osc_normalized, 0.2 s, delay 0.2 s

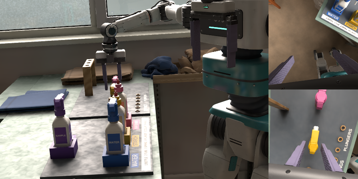R 243 -582 79, 0 0 -100, -82 58 0, 50. L 361 187 333, 0 0 -100, 0 -100 0, 128. Base. Camera 1236 1092 610, -53 -80 -27, -82 57 -6

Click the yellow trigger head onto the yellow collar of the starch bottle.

[-0.002, -0.002, -0.005, 0.000, 0.000, 0.000, 0.68, 0.000, 0.000, 0.000, 0.000, 0.000, 0.000, -1.00, 0.000, 0.000, 0.000]
